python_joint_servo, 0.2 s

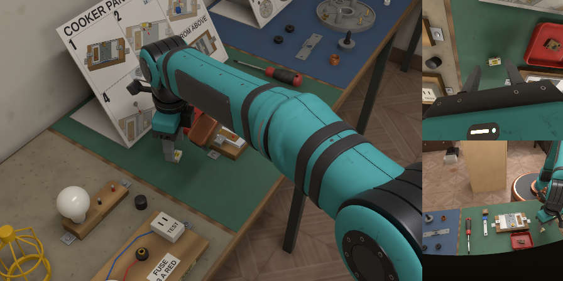R joints 46 15 93 0 71 135, 577 -527 44, 0 0 -100, -2 -100 0, 53. Camera 335 143 788, 16 -68 -72, -97 -23 0
arm.servo_j([0.796, 0.264, 1.626, -0.001, 1.246, 2.362])
arm.gripper.move(0.053)

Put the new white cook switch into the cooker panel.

arm.servo_j([0.797, 0.267, 1.639, -0.001, 1.231, 2.387])
